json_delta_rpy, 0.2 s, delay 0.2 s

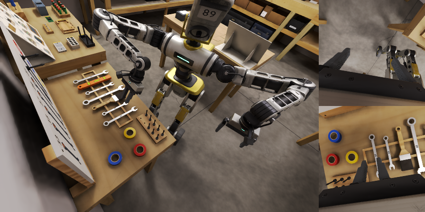R 412 -130 171, 43 -12 -90, -26 -96 0, 26. L 286 392 212, 0 0 -100, 0 -100 0, 110. Base. Camera 752 215 760, -56 -25 -79, -57 81 16

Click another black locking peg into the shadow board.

{"right": {"position": {"x": -30.0, "y": 32.5, "z": -23.7}, "rotation": {"roll": 2.9, "pitch": 9.2, "yaw": 0.2}}}
